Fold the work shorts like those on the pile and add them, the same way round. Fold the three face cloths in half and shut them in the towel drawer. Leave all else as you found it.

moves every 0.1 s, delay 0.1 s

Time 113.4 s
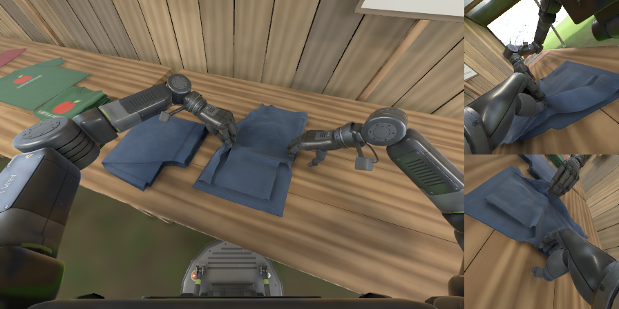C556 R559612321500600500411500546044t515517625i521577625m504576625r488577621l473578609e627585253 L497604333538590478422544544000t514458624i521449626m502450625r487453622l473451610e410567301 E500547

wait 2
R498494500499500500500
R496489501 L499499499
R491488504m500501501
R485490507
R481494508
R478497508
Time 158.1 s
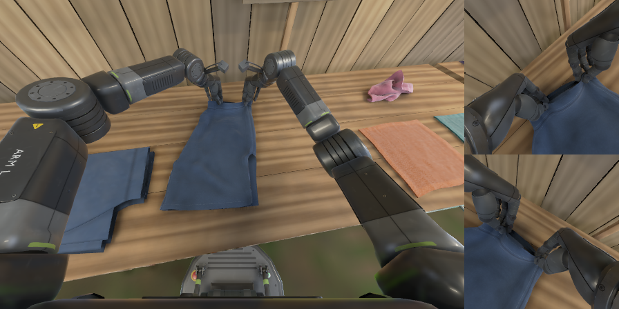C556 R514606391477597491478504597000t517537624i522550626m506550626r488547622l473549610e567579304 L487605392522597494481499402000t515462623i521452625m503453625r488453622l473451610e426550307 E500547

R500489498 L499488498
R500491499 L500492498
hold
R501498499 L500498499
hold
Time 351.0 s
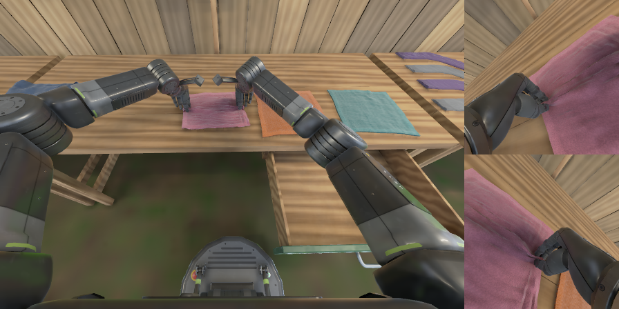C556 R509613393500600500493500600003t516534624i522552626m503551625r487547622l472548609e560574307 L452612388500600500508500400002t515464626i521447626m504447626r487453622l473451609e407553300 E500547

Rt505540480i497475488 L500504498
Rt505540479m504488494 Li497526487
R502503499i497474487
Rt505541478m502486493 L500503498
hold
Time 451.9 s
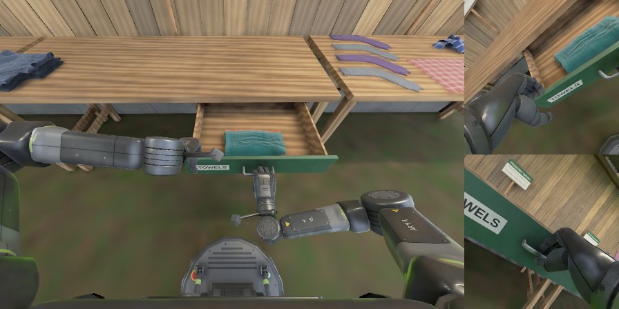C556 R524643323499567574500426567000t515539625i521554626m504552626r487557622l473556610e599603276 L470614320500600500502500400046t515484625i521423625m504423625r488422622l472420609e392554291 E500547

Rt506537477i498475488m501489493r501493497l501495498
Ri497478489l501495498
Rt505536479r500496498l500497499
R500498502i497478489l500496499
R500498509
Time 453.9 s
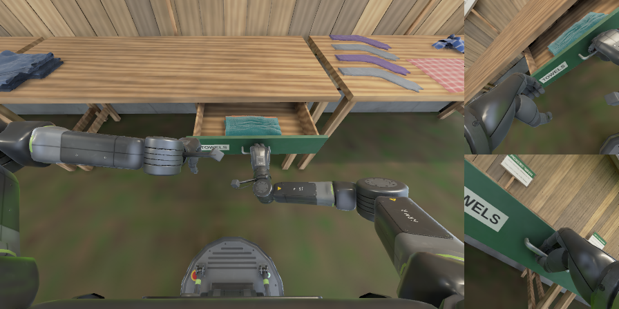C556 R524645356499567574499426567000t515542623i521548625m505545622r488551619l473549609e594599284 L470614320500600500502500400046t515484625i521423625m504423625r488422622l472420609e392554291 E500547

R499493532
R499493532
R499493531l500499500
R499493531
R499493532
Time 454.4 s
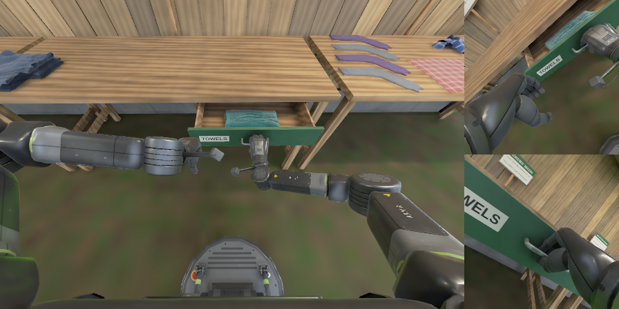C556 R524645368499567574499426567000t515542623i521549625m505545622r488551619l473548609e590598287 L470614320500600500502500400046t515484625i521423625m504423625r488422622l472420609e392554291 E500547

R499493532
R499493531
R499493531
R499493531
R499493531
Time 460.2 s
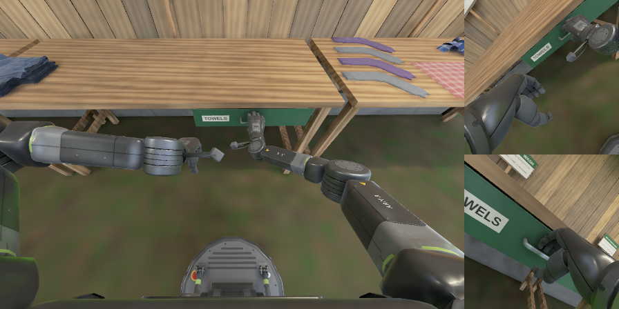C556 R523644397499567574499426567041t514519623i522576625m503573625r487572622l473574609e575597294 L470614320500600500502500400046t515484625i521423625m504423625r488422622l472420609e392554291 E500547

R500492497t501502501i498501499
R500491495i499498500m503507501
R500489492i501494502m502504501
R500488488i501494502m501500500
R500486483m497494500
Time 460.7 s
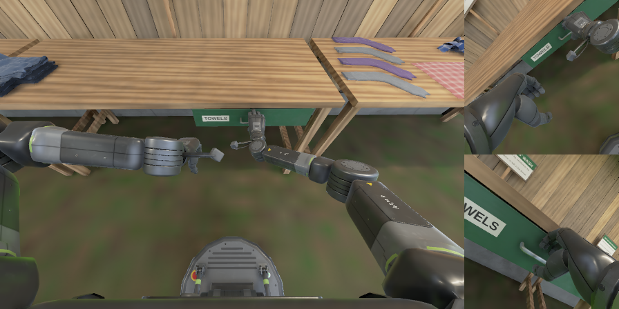C556 R523640394499567574499426567043t515521624i521576625m507581626r487572622l473574609e578596294 L471614319500600500502500400046t515484625i521423625m504423625r488422622l472420609e392554290 E500547

R501485479t500501501i500497501m497491500e518495496
R502484475i500498500e521494495
R504484470i500499500e523495493
R506485466e525497489
R508486464e525497487
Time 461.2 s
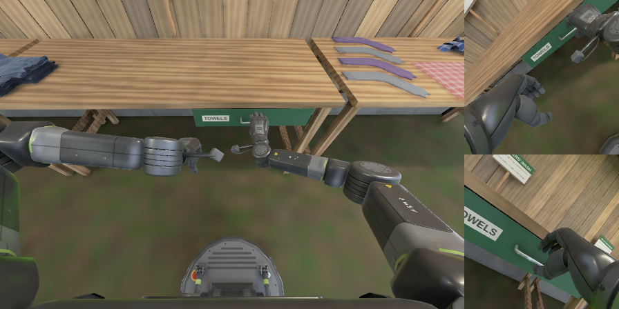C556 R524633382499567574499426567035t515522625i521571625m505572626r487572622l473574609e588593291 L470614319500600500502500400046t515484625i521423625m504423625r488422622l472420609e392554290 E500547

R508487464e523498487
R507489466e520498488
R506492472e516498490
R505494480
R503496489
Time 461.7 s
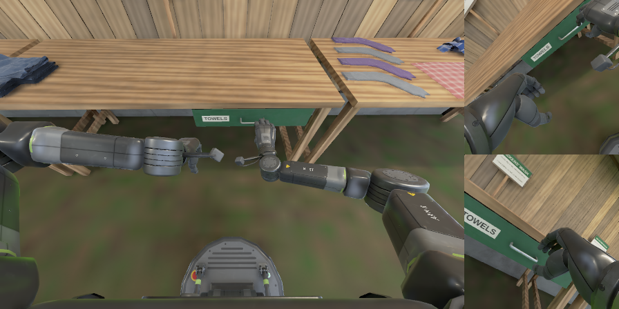C556 R528628367499567574499426567035t515522625i521571625m505572626r487572622l473574609e599592285 L470614320500600500502500400046t515484625i521423625m504423625r488422622l472420609e392554291 E500547

hold
hold
hold
hold
hold
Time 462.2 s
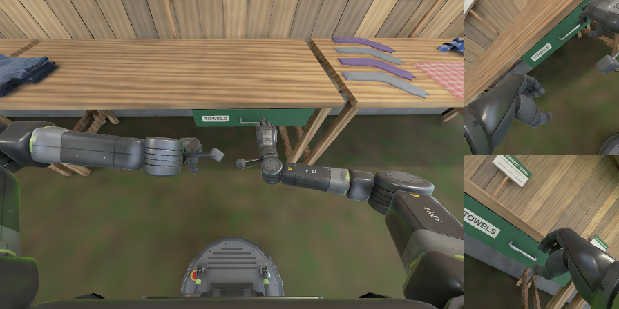C556 R528627365499567574499426567035t515522625i521571625m505572626r487572622l473574609e601592284 L470614320500600500502500400046t515484625i521423625m504423625r488422622l472420609e392554291 E500547

hold
hold
hold
hold
hold
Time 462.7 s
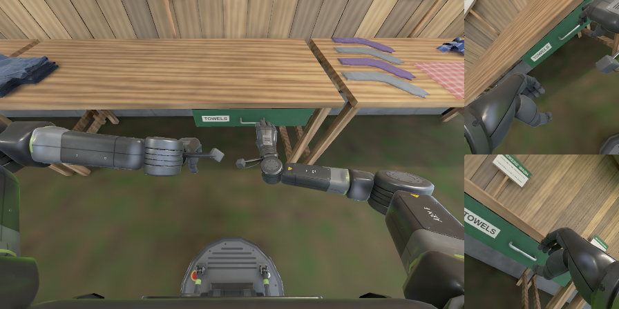C556 R528627365499567574499426567035t515522625i521571625m505572626r487572622l473574609e600592284 L470614320500600500502500400046t515484625i521423625m504423625r488422622l472420609e392554291 E500547

done
